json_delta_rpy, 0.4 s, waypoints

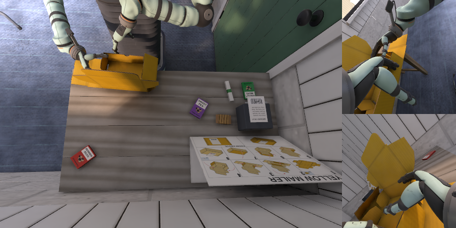R 469 -80 843, 5 100 -3, 100 -5 -2, 76, tips 13 -2 104, 18 80 105, 2 92 103. L 353 -9 821, -8 8 -99, -69 71 11, 81, tips 13 11 103, 18 -88 105, 3 -89 105. Base. Camera 813 144 1500, -20 7 -98, 1 100 7

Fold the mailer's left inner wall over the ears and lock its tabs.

{"right": {"position": {"x": 0.2, "y": -1.3, "z": -13.8}, "rotation": {"roll": 1.4, "pitch": -9.2, "yaw": -1.0}, "grip": 0.89, "thumb": {"thumb_x": -0.8, "thumb_y": 0.1, "thumb_z": 0.3}, "index": {"index_x": 0.3, "index_y": 1.0, "index_z": 0.4}, "middle": {"middle_x": -10.2, "middle_y": -8.9, "middle_z": 1.5}}, "left": {"position": {"x": -11.1, "y": 17.8, "z": 2.9}, "rotation": {"roll": 0.1, "pitch": 0.1, "yaw": 0.2}, "thumb": {"thumb_x": 0.0, "thumb_y": -3.4, "thumb_z": 0.5}, "index": {"index_x": 0.0, "index_y": 1.0, "index_z": -0.2}, "middle": {"middle_x": -0.8, "middle_y": -1.3, "middle_z": -0.1}}, "base": {"forward": -0.1, "left": 0.0, "turn_left": 0.0}}
